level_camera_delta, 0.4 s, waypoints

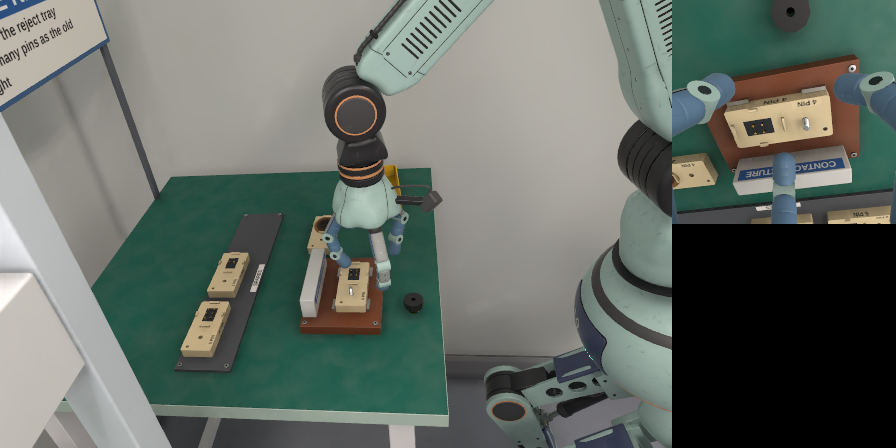R 4 494 593, 4 100 1, -74 3 -67, 72, tips 0 -44 147, 38 22 146, -38 22 147. Base. Camera 1376, -6 58 82, 99 10 0

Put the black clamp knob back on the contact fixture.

R542509483496399503501t500500500i499500500m500500500
